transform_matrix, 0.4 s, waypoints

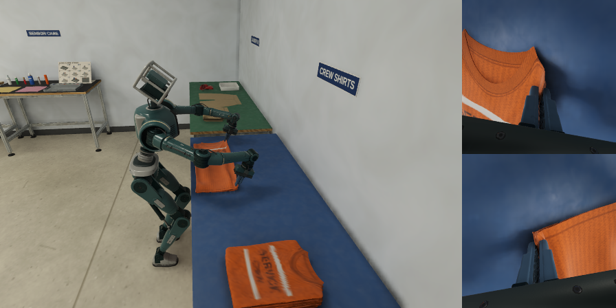R 508 -317 839, -38 0 -92, -92 0 38, 4. L 507 305 839, -37 -1 -93, 93 0 -37, 4. Base. Camera 288 -1622 1756, 12 87 -47, 99 -13 1
right matrix: 0.006 -0.923 -0.385 0.508 -1.000 -0.005 -0.004 -0.317 0.002 0.385 -0.923 0.839; gripper: 0.004
left matrix: -0.006 0.927 -0.375 0.507 1.000 0.004 -0.006 0.305 -0.004 -0.375 -0.927 0.839; gripper: 0.004
base: 0.000 0.000 0.000

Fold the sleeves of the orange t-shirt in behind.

right matrix: 0.010 -0.882 -0.471 0.519 -1.000 -0.007 -0.008 -0.317 0.003 0.471 -0.882 0.824; gripper: 0.006
left matrix: -0.006 0.885 -0.465 0.517 1.000 0.007 -0.001 0.306 0.003 -0.465 -0.885 0.825; gripper: 0.000
